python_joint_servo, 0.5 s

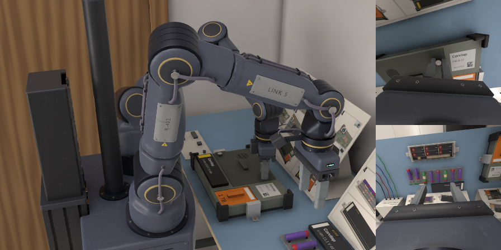R joints 8 4 -4 105 -21 68 -5, 375 -342 242, 0 0 -100, 0 100 0, 60. L joints 8 60 47 103 -68 65 -122, 426 24 61, 0 0 -100, -29 -96 0, 14. Torso joints 537. Base. Camera -84 -1099 845, 21 87 -45, 97 -25 -3
right.servo_j([0.134, 0.071, -0.072, 1.836, -0.361, 1.180, -0.079])
right.gripper.move(0.060)
left.servo_j([0.140, 1.041, 0.814, 1.797, -1.178, 1.143, -2.138])
left.gripper.move(0.014)
torso.move(0.537)
base.move(0.000, 0.000, 0.000)

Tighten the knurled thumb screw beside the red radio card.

right.servo_j([0.134, 0.072, -0.073, 1.837, -0.361, 1.179, -0.079])
left.servo_j([0.126, 1.031, 0.790, 1.796, -1.162, 1.127, -1.893])
left.gripper.move(0.029)
